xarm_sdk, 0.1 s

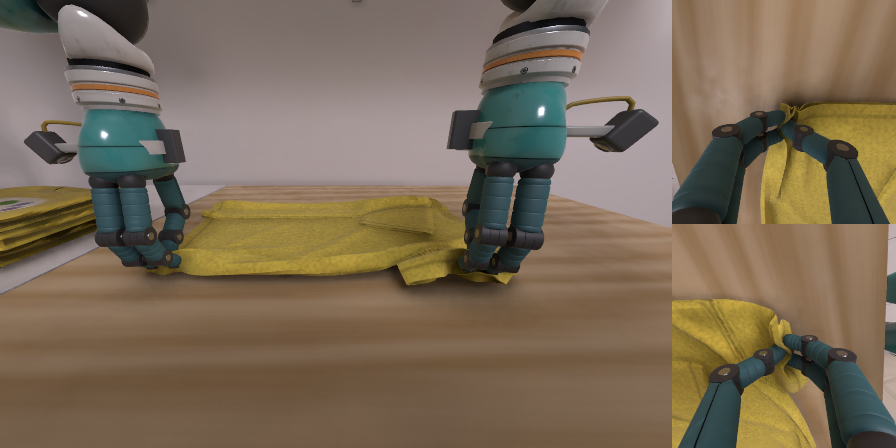R 383 -144 37, -4 1 -100, -97 26 4, 0, tips 0 -6 142, 12 7 144, -12 7 145. L 412 196 23, -5 0 -100, 100 8 -5, 0, tips 0 6 142, 12 -6 145, -12 -6 145. Base. Head 0 22. Camera 186 0 152, 93 0 -38, 0 -100 0
right.set_servo_cartesian([382.8, -143.8, 36.9, 177.5, 0.0, -104.8])
right.set_gripper_position(0)
right.move_thumb(0.0, -6.4, 142.4)
right.move_index(11.5, 6.6, 144.4)
right.move_middle(-11.5, 7.3, 144.6)
left.set_servo_cartesian([411.6, 196.3, 22.9, -177.4, -0.2, 94.6])
left.set_gripper_position(0)
left.move_thumb(0.0, 5.5, 142.2)
left.move_index(11.5, -6.4, 144.6)
left.move_middle(-11.5, -6.3, 144.7)
base.move(0.0, 0.0, 0.0)
head.move(0.0, 22.1)

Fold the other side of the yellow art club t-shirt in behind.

right.set_servo_cartesian([391.5, -143.6, 56.2, 177.5, -0.3, -102.2])
right.move_thumb(0.0, 9.5, 132.9)
right.move_index(11.5, -6.9, 137.9)
right.move_middle(-11.5, -6.9, 137.9)
left.set_servo_cartesian([415.1, 196.2, 30.6, -177.4, -0.2, 94.6])
left.move_thumb(0.0, -10.1, 132.8)
left.move_index(11.5, 8.3, 137.5)
left.move_middle(-11.5, 8.5, 137.5)
base.move(-0.1, 0.0, 0.0)
head.move(-0.1, 22.2)
